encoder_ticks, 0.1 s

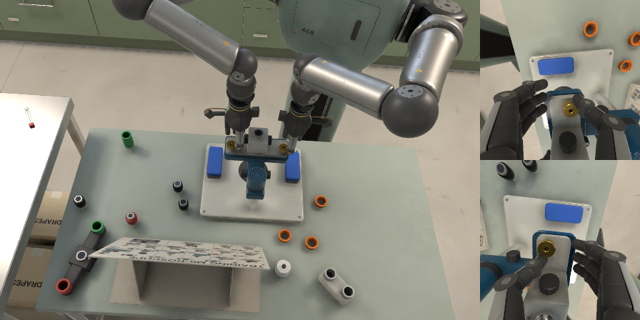R joints 104 35 -120 139 -67 -10 -23, 334 -158 187, 1 -1 -100, -85 -53 -1, 40, tips 0 -29 145, 23 28 147, 0 28 147, -23 28 147. L joints 100 2 -111 130 -68 -6 47, 279 -1 187, 0 0 -100, 98 20 0, 40, tips 0 29 145, 23 -28 147, 0 -28 147, -23 -28 147. Torso joints 783. Base. Camera 1007 97 1182, -51 -18 -84, -40 91 5
3226,2444,679,3625,1286,1937,1790,40,0,-29,145,23,28,147,0,28,147,-23,28,147,3183,2068,787,3531,1272,1984,2585,40,0,29,145,23,-28,147,0,-28,147,-23,-28,147,783,0,0,2048

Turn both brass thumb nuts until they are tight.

3233,2490,669,3603,1288,1948,1724,39,0,-29,145,23,28,146,0,28,147,-23,28,146,3179,2040,797,3479,1270,2005,2568,40,0,29,145,23,-27,146,0,-28,147,-23,-28,146,783,0,0,2049
